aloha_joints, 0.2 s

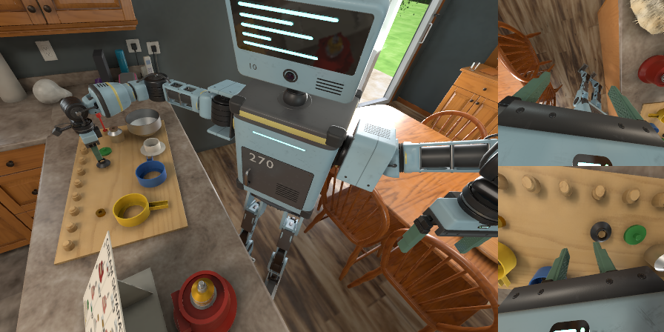R joints 105 97 -98 79 -90 88 4, 284 -708 126, 1 1 -100, -37 -93 -1, 46. L joints 17 116 23 115 128 -104 63, 270 403 389, 1 0 -100, 49 -87 0, 110. Torso joints 514. Base. Camera 652 164 797, -66 -30 -69, -47 88 6
[0.292, 2.025, 0.394, 2.015, 2.227, -1.813, 1.093, 1.00, 1.839, 1.689, -1.708, 1.375, -1.572, 1.541, 0.067, 0.42, 0.514, 0.000, 0.000, 0.000]

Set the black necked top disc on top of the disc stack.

[0.289, 2.026, 0.393, 2.014, 2.227, -1.813, 1.093, 1.00, 1.786, 1.654, -1.742, 1.186, -1.534, 1.459, -0.029, 0.42, 0.514, 0.000, 0.000, 0.000]
